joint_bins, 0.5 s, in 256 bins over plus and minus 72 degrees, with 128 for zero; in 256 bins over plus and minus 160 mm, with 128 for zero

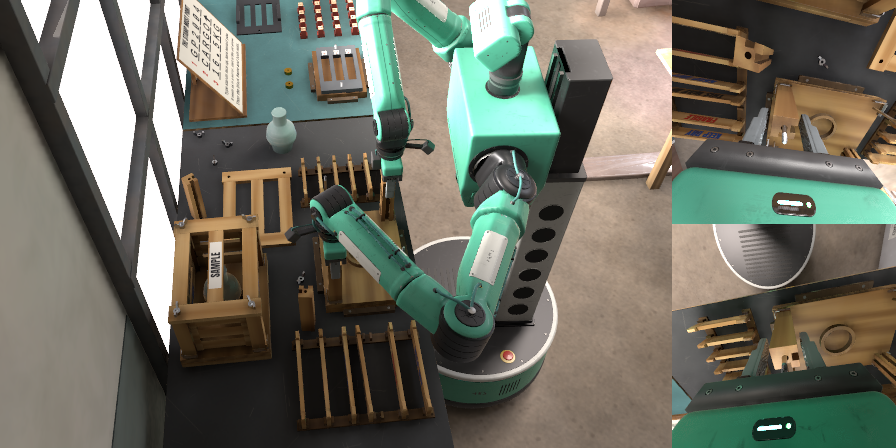R joints 136 -2 -112 121 -53 52 -84, 318 82 158, 0 -1 -100, -8 100 -1, 46. L joints 110 70 -100 123 101 -93 -122, 458 335 169, 0 -1 -100, 8 -100 1, 46. Torso joints 542. Base. Camera 447 1278 1472, 0 -63 -77, -100 1 -2

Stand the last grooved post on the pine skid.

133 135 138 123 139 142 121 106 135 126 135 124 138 117 128 108 128 128 128 128
